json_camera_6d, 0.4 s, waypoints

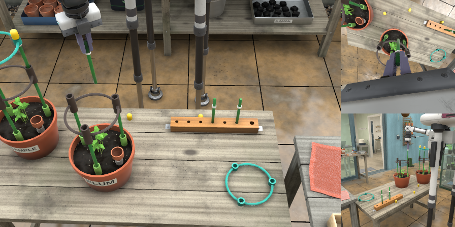R -244 -192 1098, 3 65 76, 89 -37 28, 10. Base. Camera 1218, -3 -65 -76
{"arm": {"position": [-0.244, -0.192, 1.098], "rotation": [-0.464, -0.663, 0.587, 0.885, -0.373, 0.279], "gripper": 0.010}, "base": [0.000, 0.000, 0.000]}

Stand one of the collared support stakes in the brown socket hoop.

{"arm": {"position": [-0.311, -0.170, 1.045], "rotation": [-0.464, -0.663, 0.588, 0.886, -0.367, 0.285], "gripper": 0.000}, "base": [0.000, 0.000, 0.000]}
